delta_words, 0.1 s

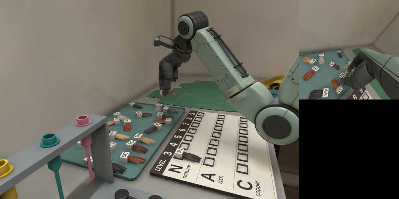R 46 213 746, -16 99 -2, -18 -1 98, 10, tips 19 36 148, 21 77 150, 9 53 75, -14 51 67. Base. Camera 1149, -1 32 95, 100 3 0

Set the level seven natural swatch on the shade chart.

R right 38 down 8 near 20 cw 9 tipright 1 close 10t501514497i502485496m500500500r500500500 B500500500
